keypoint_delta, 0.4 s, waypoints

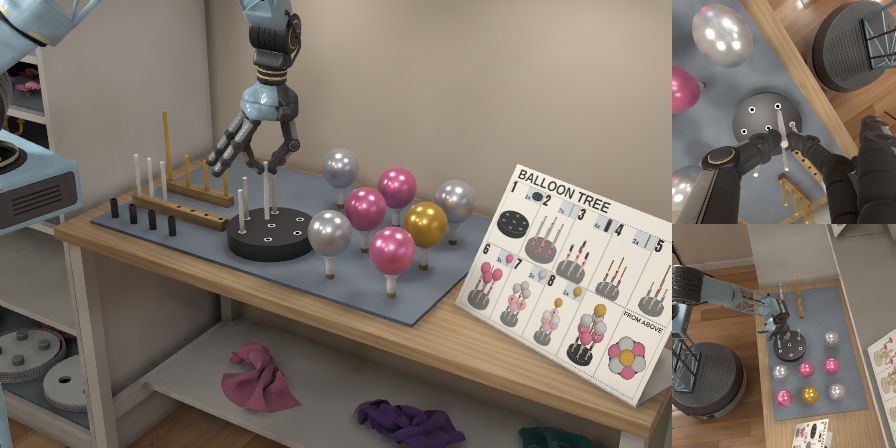R -145 687 1735, -10 99 -3, -95 -10 -31, 3, tips 0 -15 175, 30 107 171, 0 12 177, -30 107 171. Camera 910, 0 43 90, 100 0 0

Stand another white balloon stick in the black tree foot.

R499543500497500498506501501t500519490i500501499m500469483r500501499
